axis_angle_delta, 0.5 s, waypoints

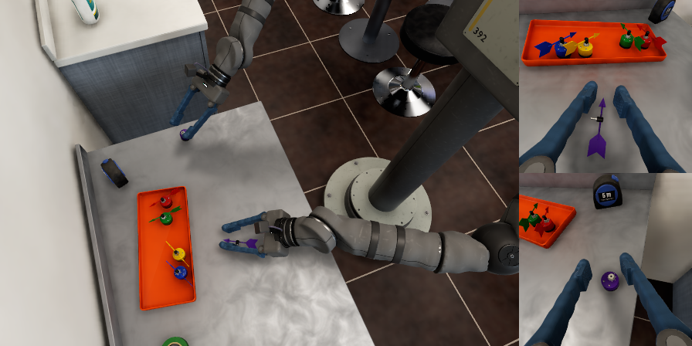R 770 -302 56, 78 21 -59, 26 -97 0, 44. L 785 38 40, 71 -45 -54, -53 -84 0, 26. Camera 828 273 884, -21 -38 -90, -89 45 1

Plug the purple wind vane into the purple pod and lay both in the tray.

right position: -0.3 -0.3 -3.5; rotation: 0.09 0.78 0.62 0.2
left position: 0.0 0.0 0.0
